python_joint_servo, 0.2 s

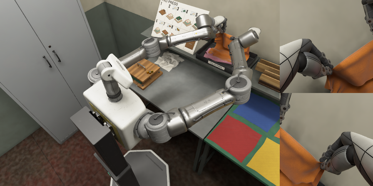R joints 90 46 -81 63 60 -35 46, 946 -214 1245, 41 7 -91, 89 16 42, 0, tips 17 42 135, 26 55 136, 7 54 135, -11 47 60. L joints 90 15 -58 43 38 -50 47, 944 -31 1253, 41 -7 -91, -90 15 -42, 0, tips 18 -46 135, 26 -56 136, 7 -54 134, -11 -47 60. Torso joints 793. Base. Camera -182 -551 2050, 37 53 -76, 71 -69 -14
right.servo_j([1.570, 0.809, -1.415, 1.108, 1.055, -0.614, 0.803])
right.gripper.move(0.000)
right.move_thumb(0.017, 0.042, 0.135)
right.move_index(0.026, 0.055, 0.136)
right.move_middle(0.007, 0.054, 0.135)
right.move_ring(-0.011, 0.047, 0.060)
left.servo_j([1.577, 0.254, -1.021, 0.748, 0.665, -0.878, 0.822])
left.gripper.move(0.000)
left.move_thumb(0.018, -0.046, 0.135)
left.move_index(0.026, -0.056, 0.136)
left.move_middle(0.007, -0.054, 0.134)
left.move_ring(-0.011, -0.047, 0.060)
torso.move(0.793)
base.move(0.000, 0.000, 0.000)

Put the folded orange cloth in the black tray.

right.servo_j([1.561, 0.792, -1.414, 1.075, 1.050, -0.591, 0.796])
right.move_thumb(0.020, 0.065, 0.126)
right.move_index(0.023, 0.045, 0.132)
right.move_middle(0.006, 0.045, 0.130)
right.move_ring(-0.011, 0.046, 0.060)
left.servo_j([1.587, 0.228, -1.027, 0.683, 0.682, -0.844, 0.800])
left.move_thumb(0.020, -0.068, 0.126)
left.move_index(0.023, -0.044, 0.131)
left.move_middle(0.006, -0.047, 0.131)
left.move_ring(-0.011, -0.046, 0.061)
